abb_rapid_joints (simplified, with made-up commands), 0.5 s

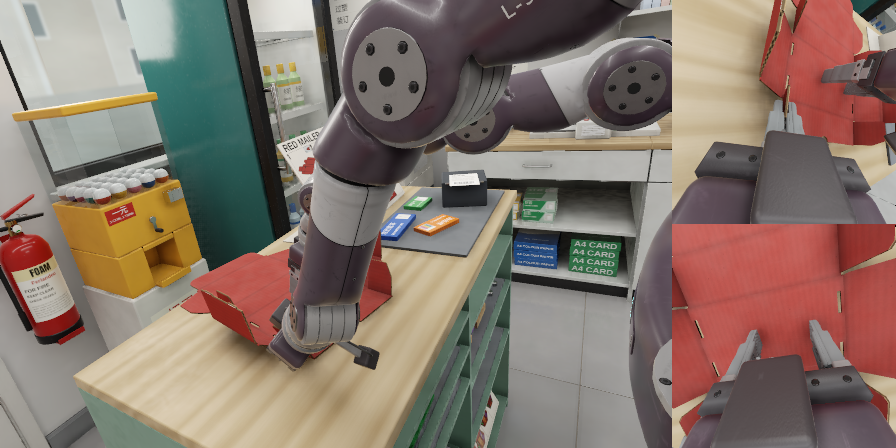R joints -19 84 2 35 -9 42 27, 668 -2 19, 31 -1 -95, -2 -100 0, 70. L joints 2 22 82 53 143 30 -132, 563 141 39, 71 -27 -65, 0 -92 38, 6. Torso joints 784. Base. Camera 117 446 432, 67 -65 -37, -73 -67 -14
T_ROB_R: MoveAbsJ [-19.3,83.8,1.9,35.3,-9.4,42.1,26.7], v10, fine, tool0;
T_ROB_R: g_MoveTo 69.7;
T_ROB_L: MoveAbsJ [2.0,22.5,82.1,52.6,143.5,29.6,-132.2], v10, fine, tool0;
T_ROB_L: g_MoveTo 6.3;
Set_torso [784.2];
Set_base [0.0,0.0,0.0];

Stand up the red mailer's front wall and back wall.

T_ROB_R: MoveAbsJ [-19.3,84.6,1.7,34.8,-9.5,42.2,26.6], v10, fine, tool0;
T_ROB_R: g_MoveTo 69.8;
T_ROB_L: MoveAbsJ [1.6,50.5,18.3,84.6,77.8,17.2,-62.9], v600, fine, tool0;
T_ROB_L: g_MoveTo 3.0;
Set_base [-0.1,0.0,0.0];
